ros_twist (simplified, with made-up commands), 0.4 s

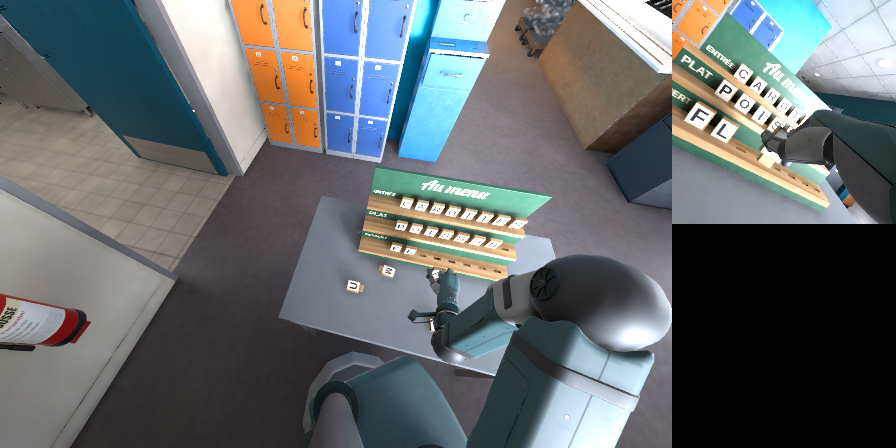R 361 350 114, 34 45 -83, 63 55 55, 0, tips 52 58 112, 20 42 64, 4 51 120. Base. Head 70 58. Camera -39 238 828, 19 50 -84, 94 -34 0

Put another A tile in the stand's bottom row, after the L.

twist: {linear: {x: 0.000, y: 0.000, z: 0.000}, angular: {x: 0.00, y: 0.00, z: 0.00}}
gripper: {position: 0.000}
thumb: {thumb_x: 0.000, thumb_y: 0.000, thumb_z: 0.000}
index: {index_x: 0.000, index_y: 0.000, index_z: 0.000}
middle: {middle_x: 0.000, middle_y: 0.000, middle_z: 0.000}
cmd_vel: {linear: {x: -0.087, y: 0.000}, angular: {z: -0.001}}
head: {pan: 0.00, tilt: 0.00}
